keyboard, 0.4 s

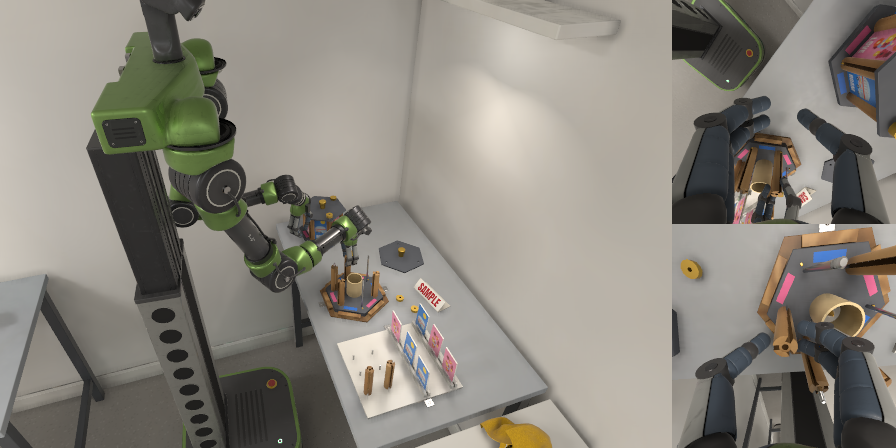R 51 1044 1177, 1 100 0, 33 -1 -94, 29, tips 0 -24 145, 12 23 146, -12 22 146. L -124 1007 1298, 0 100 0, 58 0 81, 29, tips 0 24 145, 12 -23 147, -12 -23 147. Base. Camera 2020, 0 60 80, 100 -1 0

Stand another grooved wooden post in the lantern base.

R> d2 r37 s18 e1 z4 thumb 0 -2 0 index 0 2 0 middle 0 3 0
